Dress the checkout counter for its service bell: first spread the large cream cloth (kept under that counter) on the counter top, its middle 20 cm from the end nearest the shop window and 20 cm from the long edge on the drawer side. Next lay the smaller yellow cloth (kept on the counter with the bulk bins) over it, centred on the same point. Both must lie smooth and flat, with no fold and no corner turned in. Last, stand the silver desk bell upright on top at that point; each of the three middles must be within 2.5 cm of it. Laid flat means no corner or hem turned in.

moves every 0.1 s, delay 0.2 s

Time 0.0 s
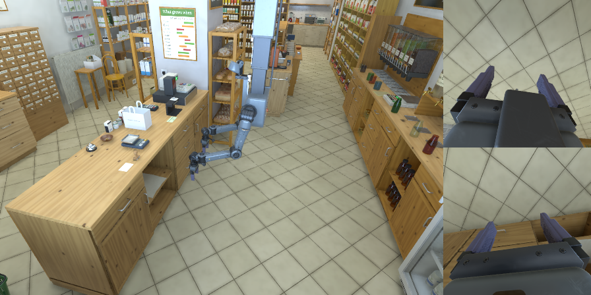C531 R463838786500600500476500403094e550778811 L443849695500600500525500597094e531781695

hold
R501499502501498501500 L501499503499502501500
R502498504503494502497 L502496507498506503497
R504497507505490502500 L504494512498510505500
R505496510506487503495 L506493516497513506495
R505495511507485504500 L506491519496515507500
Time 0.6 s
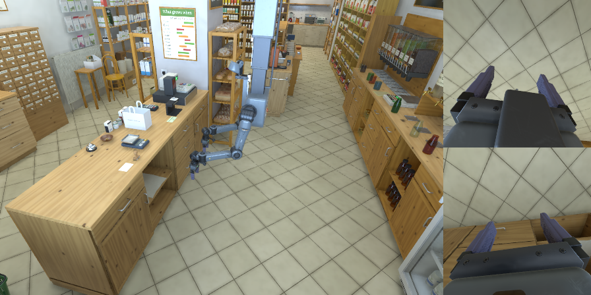C531 R463837787498600503482503402094e551778812 L444848698497600498531503595094e533782695

R506495511507485504500 L506491520496515507500
R505495511507485504500 L506491519496515507500
R504495511507485504496 L506491519496515507496
R504495511507485504500 L506491519496515507500
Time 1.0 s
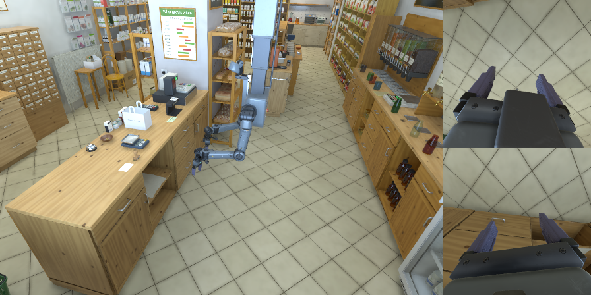C531 R466835792490599512504513401089e553779820 L446844706485599494551513585089e540782689

R504495511507485504500 L506490520496515507500
R505495511507485504500 L506490520496515507500
R505494510507485504496 L506491520497515507496
R504494510507485504500 L506491520497515507500
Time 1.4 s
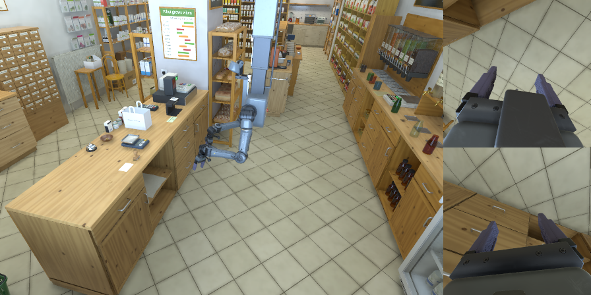C531 R468832797480596520526525407085e556779830 L449839715473596492567525570085e542781679

R504495510507485504500 L505490521496516507500
R504495510507485504500 L505490521496516507500
R504494510507485504497 L506490521496515507497
R504494510507484504500 L506490521496515507500
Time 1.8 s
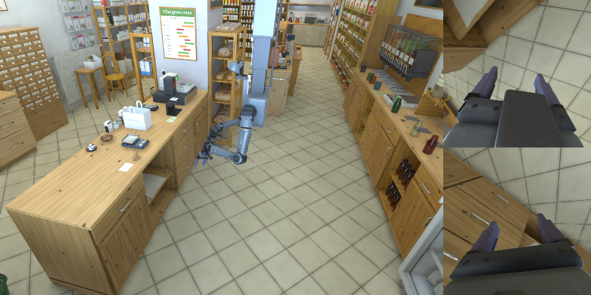C531 R470830801468592524545537418081e557777842 L452835724461592494578537550081e538776666

R504494509507485504500 L506490522496515507500
R504494509507485504500 L507490522497515507500
R504494510507485504496 L507491521497516507496
R504494509507485504500 L507491521496516507500
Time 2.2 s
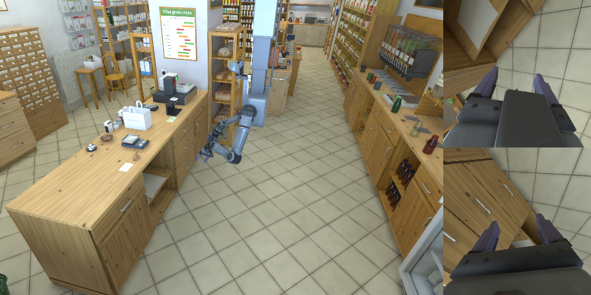C531 R472827805456586525559549436078e556771856 L454831734450586498583549529078e526768657

R504494508507485504500 L508490522496515507500
R504494509507485504500 L508491522496515506500
R505495509507485504496 L508491522496515506496
R506495508507485503500 L508491522496515507500
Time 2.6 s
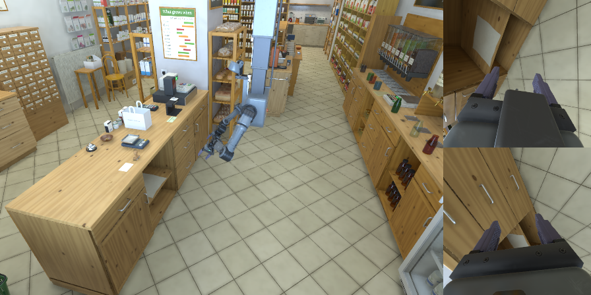C531 R474824809445580523568559457074e549759870 L457826743441581506581559506074e511759654

R506495507506484503500 L508491522496516507500
R505497506505489502500 L506494515497512505500
R502499505503496501500 L504498506
L502500500
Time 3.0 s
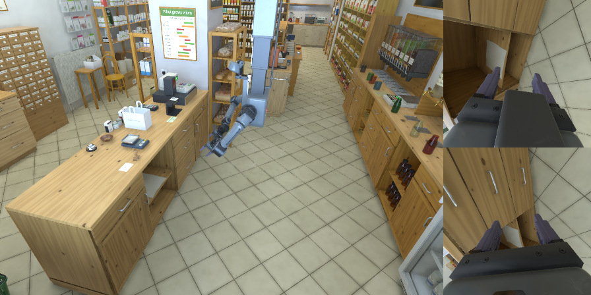C531 R476822813436575517572567480070e538740879 L460822752436575516573566484070e497751659

hold
L500500500
B501502500
B505508500
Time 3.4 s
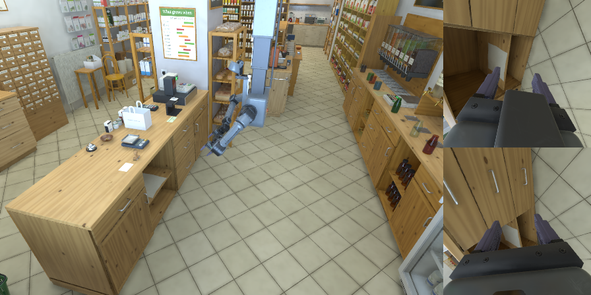C531 R476822814435574517572567482070e535737880 L461822753435574517572567482070e495750660

B511515500
B516523500
B520531500
B524537499
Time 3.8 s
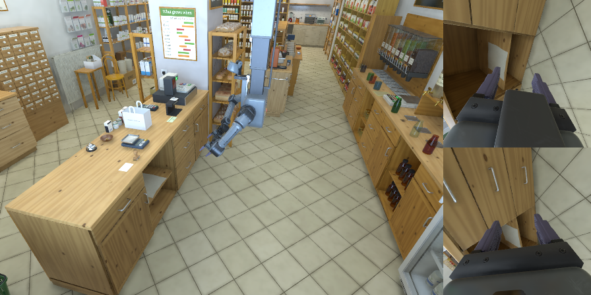C531 R472822811435574517572567482070e532737877 L457822750436575517572567482070e492750657

R500501498 B528542499
B531546499
B534550500
B536553500
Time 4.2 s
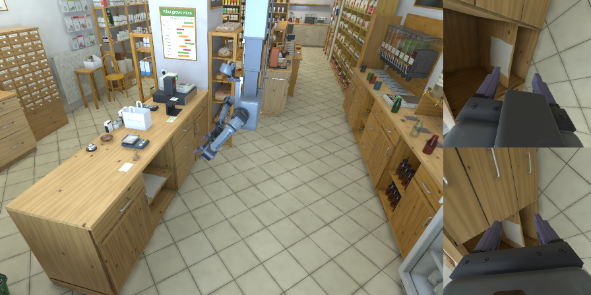C531 R457822797435574517572567482070e518737864 L442822736435575517572567482070e478750644

B537555499
B537556499
B537555499
B536554500
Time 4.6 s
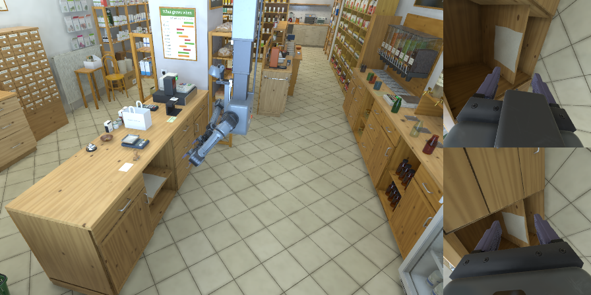C531 R435822777435574517572567482070e497737846 L420822716435574517572567482070e456750626

B535552500
B532548499
B529543499
B526538500
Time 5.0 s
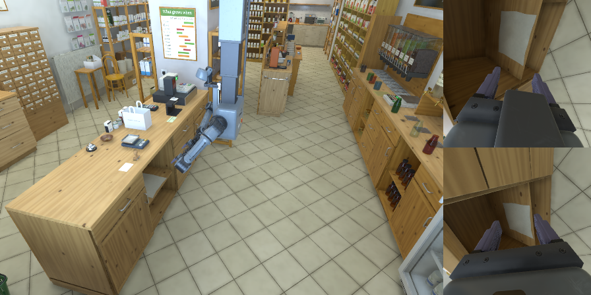C531 R413822758435574517572567481070e476737826 L398822697435574517572567482070e435750606

B522532500
B517526500
B512519500
B507511500
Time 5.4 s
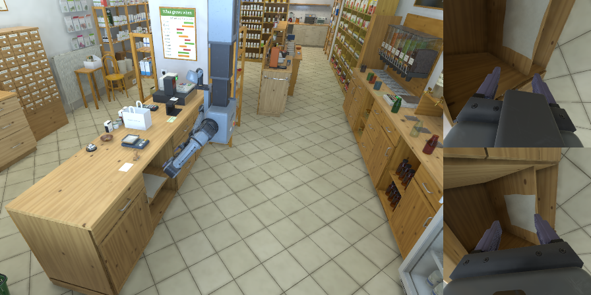C531 R399822745435574517572567481070e460737812 L383822684435574517572567482070e419750592

hold
hold
hold
hold
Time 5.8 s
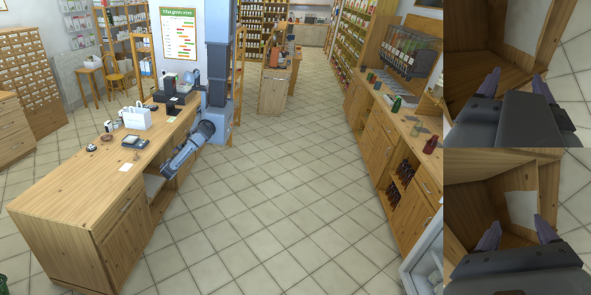C531 R395822742435574517572567481070e455737808 L380822681436574517572567482070e414750587

hold
hold
hold
hold
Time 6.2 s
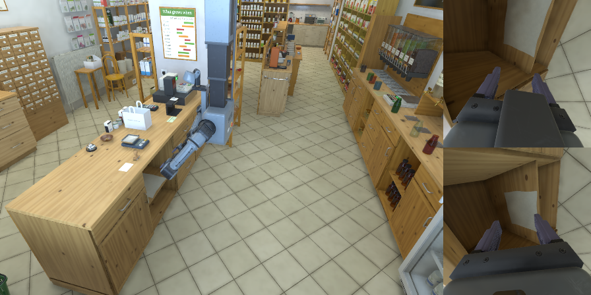C531 R396822742435574517572567481070e455737808 L380822681435574517572567482070e414750588

R500501500 L500501500
R500505500e500505500 L500505500e500505500
R500511500e500511500 L500511500e500511500
R500516500e501517500 L500515500e500516499
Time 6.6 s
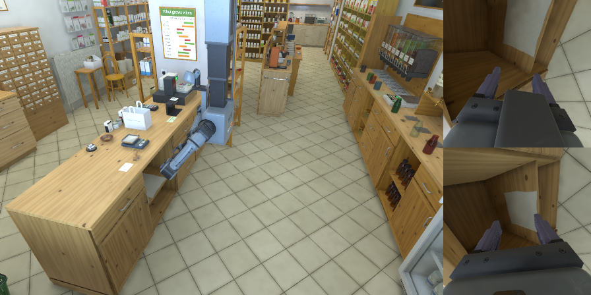C531 R396822742435574517572567481070e455737808 L380822681435574517572567482070e414750588

R500519500e500519500 L500519500e500519500
R500523500e498520499 L500524500e500521501
R500524500e497520498 L500525500e500521502
R500521500e499519499 L500521500e500520501
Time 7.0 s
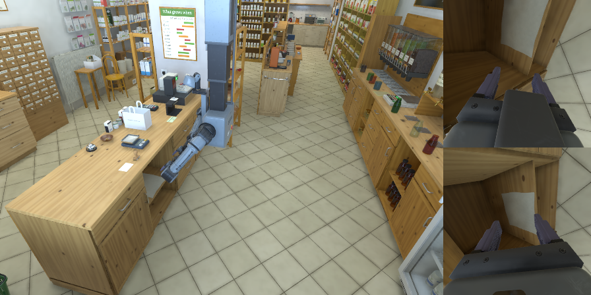C531 R396830742435574517572567481070e455743808 L380830681436574517572567482070e414757588

R500519500e500519500 L500519500e500519500
R500520500e500519500 L500519500e500519500
R500519500e500519500 L500519500e500519500
R500519500e500519500 L500519500e500519500
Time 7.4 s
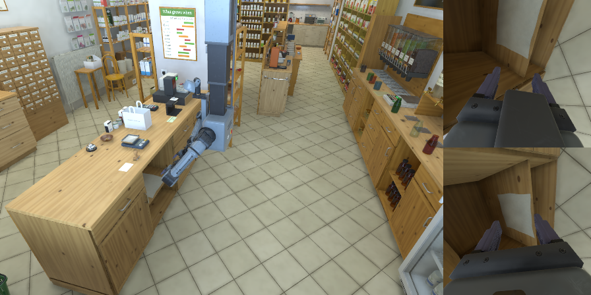C531 R395840742435574517572567481070e454752807 L380840681436574517572567482070e414766588

R500519501e500519501 L500519499e500519500
R500520500e500519500 L500520500e500519500
R500519500e500519500 L500519500e500519500
R501518500e501519501 L500518500e500519499
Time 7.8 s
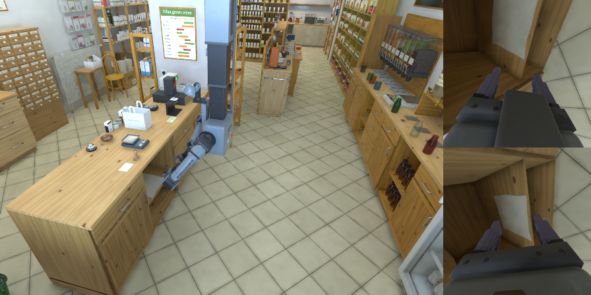C531 R395849742435574517572567481070e454761807 L380849681435574517572567482070e414774588

R500518500e501519501 L500518500e500519499
R500519500e500519500 L500519500e500519500
R500518500e500519500 L500518500e500519500
R500519500e500519500 L500519500e500519500
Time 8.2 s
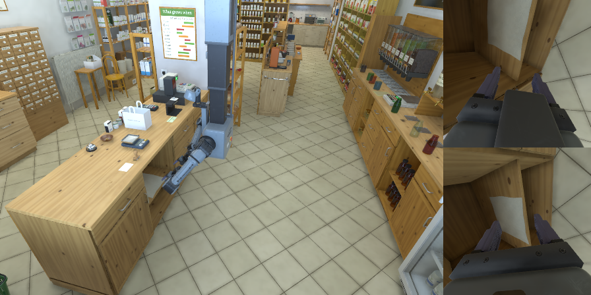C531 R396857742435574517572567481070e454770807 L380857681436574517572567482070e414783588

R500519500e500519500 L500519500e500519500
R500518500e500519500 L500518500e500519500
R500519500e500519500 L500519500e500519500
R500519500e500519500 L500519500e500519500
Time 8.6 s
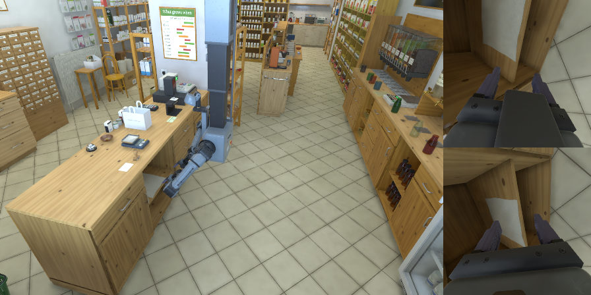C531 R396866742435574517572567481070e454778807 L380866681436574517572567482070e414792588

R500517500e501519501 L500517500e500519499
R500513500e504520503 L500513500e500518497
R500508500e503514502 L500508500e500512498
hold
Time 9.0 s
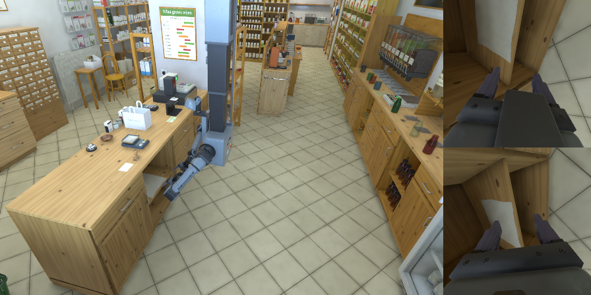C531 R395874742435574517572567481070e454787807 L380874681436574517572567482070e414800588

hold
hold
hold
hold
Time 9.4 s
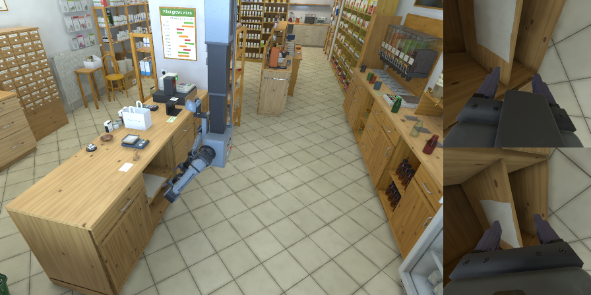C531 R396875742435574517572567481070e455790808 L380875681435574517572567482070e414803588

R493507500501500503500 L493507501501500503500
R485514501501500506500 L485513502502500506500
R475518503502500508500 L475518502502499509500
R470522504503499510500 L469522502502499510500
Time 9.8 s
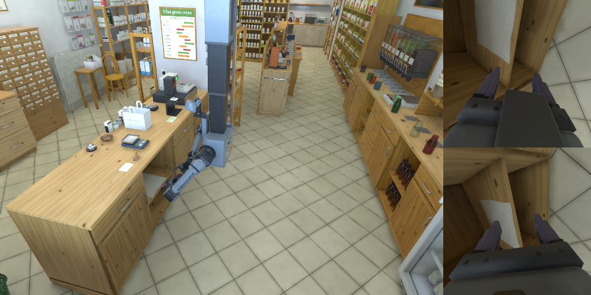C531 R394877742433572518570569482070e453789806 L378877682433572518570569483070e412803589

R470524504503499511500 L469525503503500511500
R470524503503500512500 L471525502503500512500
R471524503503500512500 L472525502502500512500
R471524503503499511500e497526468 L471525503502499511500
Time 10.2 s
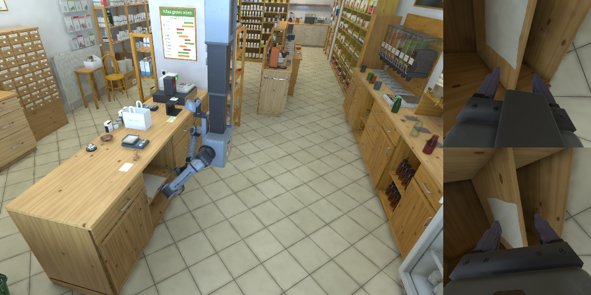C531 R380887744422560520558580485070e439787793 L364887683422560520558580486070e408804599

R471524503503499511500e508535471 L470524503503499511500
R473525503503500510500e514538471 L473524503503500511500
R480523502502500508500e516534475 L480522502502500508500
R487520501501500505500e516528479 L487520501501500504500
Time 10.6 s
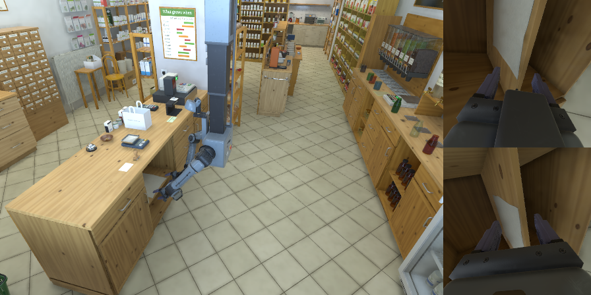C531 R366898745413544521542590490070e437798778 L351897684413544521543590490070e411811612

R493517501e514521485 L492517500501499502500
R497514502500500500500e512515489 L495514501
R498513502e510512490 L497513502500500500500
R499512502500500500500e510512489 L498511501
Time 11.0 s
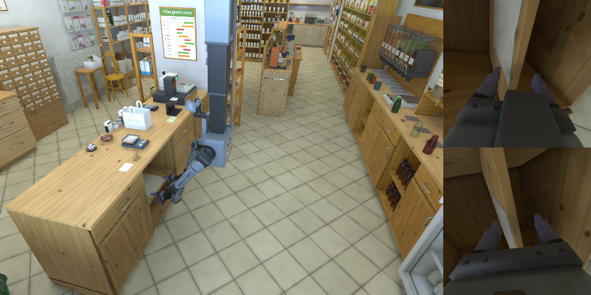C531 R361905745410537522536593491070e443811769 L345906684410537522536593492070e416818622

R504508500501500503500e511513488 L504508498500500502500
R509504497502500505500e512513487 L510504496501500505500
R514504497502501506500e513514486 L514504495501500506500
R516504496501501506500e514514485 L516504495502501506500
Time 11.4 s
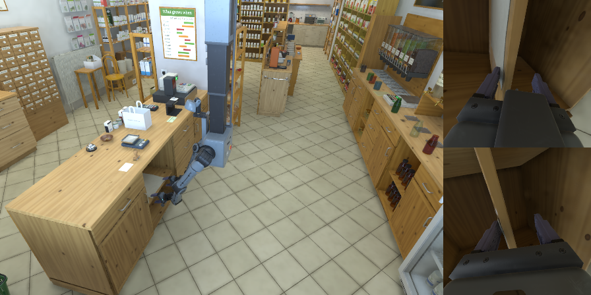C531 R360909745408534522533594492071e448816764 L344909685409534522533594492071e420821627

R514503496501500504500e514512487 L515503496502501505500
R510503498501500502500e512509490 L511503497501500503500
R507503499501500501500e508506493 L507503499
Re505504497
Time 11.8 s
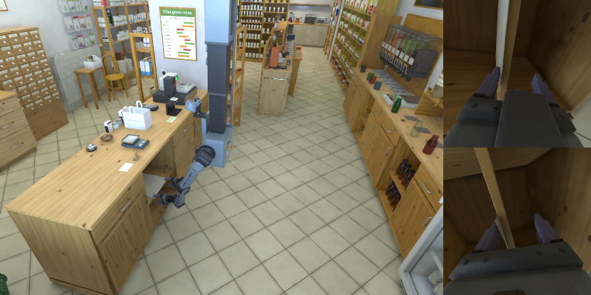C531 R365909744406525523524597494071e453822757 L349909683406525524524597494071e427826631

hold
hold
hold
R503498500500500501481 L503498499500500501481
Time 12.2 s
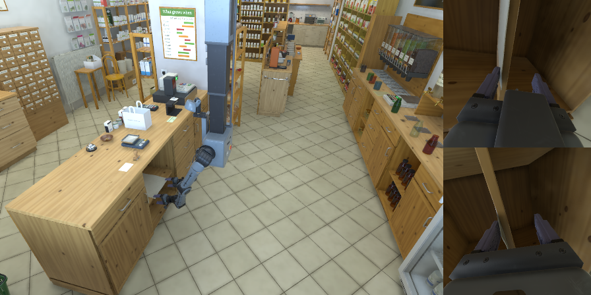C531 R365909744406524523523597494071e456824755 L350909683406524524523597494071e429826632

R502493500500500503463 L502493499500500502463
R500490501501501503500 L500489500501500503500
R498488501501501503460e501501503 L497488500501500504460
R497487501501500504460e503502502 L496488500501500504460
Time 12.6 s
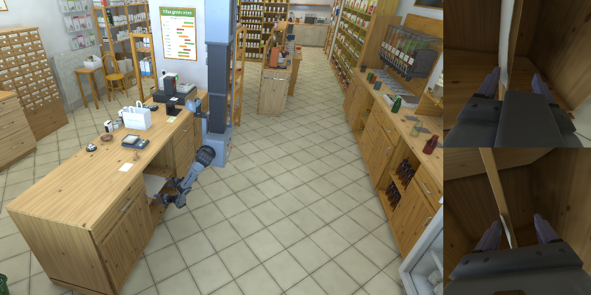C531 R366907744405521524520598495070e456824755 L351907683405521524521598495070e428826632

R499489501501500504466e502501501 L498488501501500503460
R500491500e501499503 L500490500
R500493500e500498505 L501493499500500501500
R500493500e500498506 L501494500
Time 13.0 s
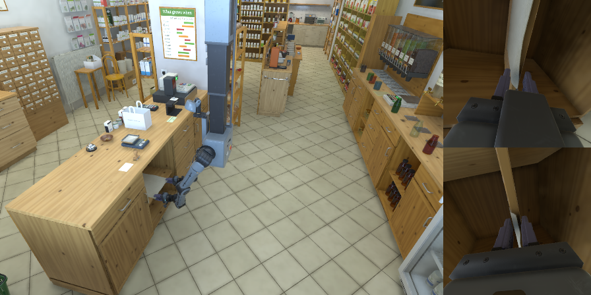C531 R365902744404516524515599496016e456824757 L349902683404516524516599496030e427826631

R501494500e500499506 L500495501
Re500500504 L500496500
R500499500
hold
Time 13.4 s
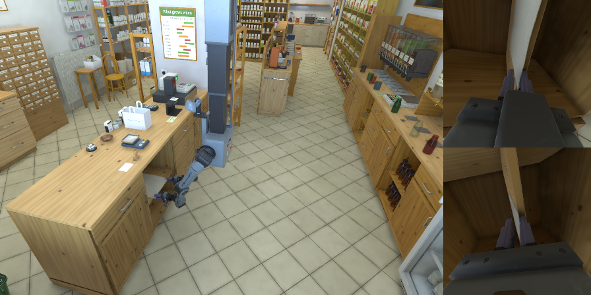C531 R365899744404516524515599496016e456824759 L350899683404516524515599496016e424824629

R500500499500500500484 L500501500500500500484
hold
hold
hold
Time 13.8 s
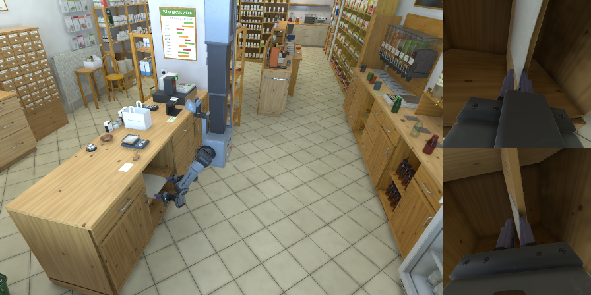C531 R365899744404516524515599496016e456824760 L350899683404516524515599496016e424824628

hold
hold
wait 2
R503496500499500496500e498494516 L503495499499500496500
R507491499498500492500e496488533 L506490498498500492500
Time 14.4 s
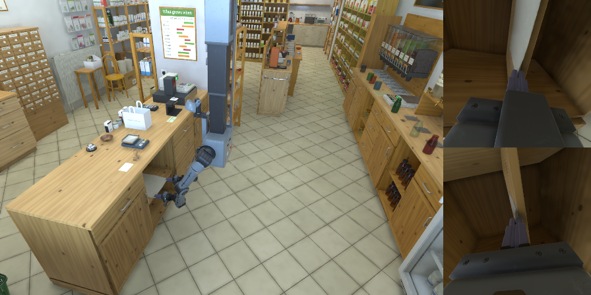C531 R365899744404516524515599496002e456824760 L350899683404516524515599496002e424824628

R509484498497500489500e498484544 L508484497497500489500
R510479497496500486500e499480548 L511480497496500486500
R513476497496499485500e498475547 L514476496496500485500
R516475496496499485500 L516474496496500484500
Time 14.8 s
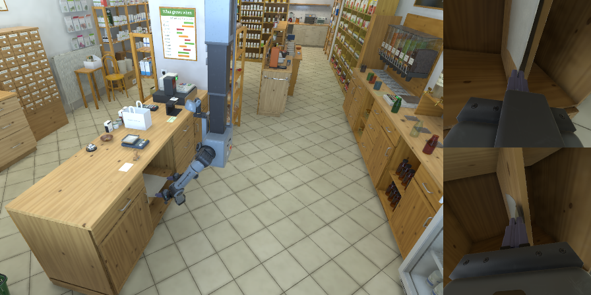C531 R369894743408530524529595492002e455819772 L353894682407530523529595493002e416818619

R518473495496500484500 L518472496496500484500e484470464
R520471494496500484500 L519471495496500484500e490472464
R520470493495500484500 L519470495496500484500
R520471493495500484500 L520470495496500485500
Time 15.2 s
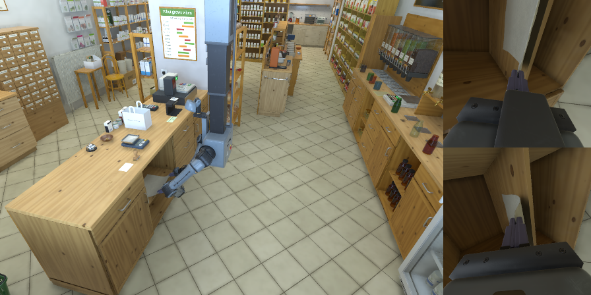C531 R376882742417552521551585487002e455809791 L361882680417553520551585487002e407805603

R519475495496500487500 L518474495497501487500
R516480496497500489500 L515479496498501489500
R513482496498500490500 L513482497498500490500e526514482
R511483497498500492500 L511483497497500491500e529522492
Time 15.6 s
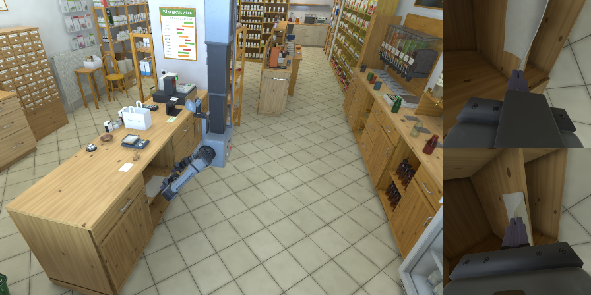C531 R384869739431570517568572483002e465805803 L369869679431570518568572483002e410798587

R509485498498500493500 L509485497497500493500e532530500
R508487498498500494500 L508487499498500494500e537538509
R508487498499500494500 L508487500498500494500e545545522
R507487499499501494500 L507487497498500494500e553549536
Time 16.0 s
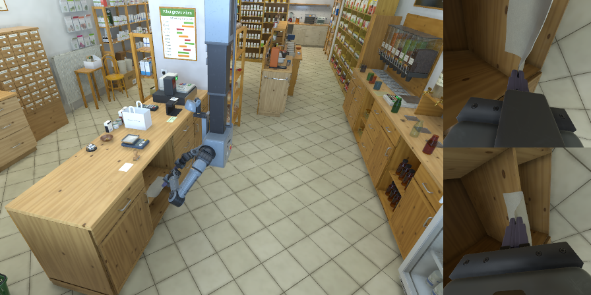C531 R389862738440579514576562481002e481816799 L374862678440578516576562481002e423807582

R505492501499501496500 L504492493498499496500e541535531
R502497502 Le518514515
hold
L497500500
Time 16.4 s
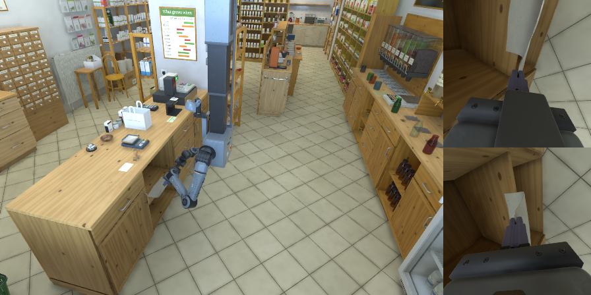C531 R393858737446583513580556480002e491826786 L377858676446583514580556480002e443826594

hold
L501501500500500499500
R501501500500500499500
hold
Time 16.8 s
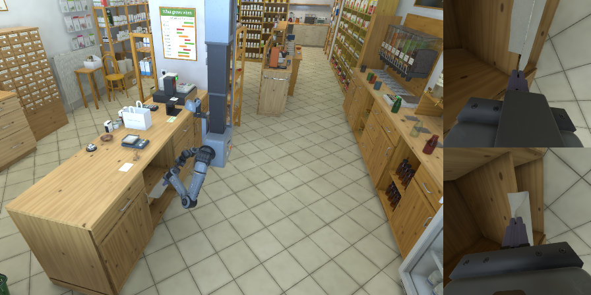C531 R392858737445583514580556480002e491826786 L376858676445583514580556480002e443826594

hold
hold
hold
R501499500 L500499500e497496498
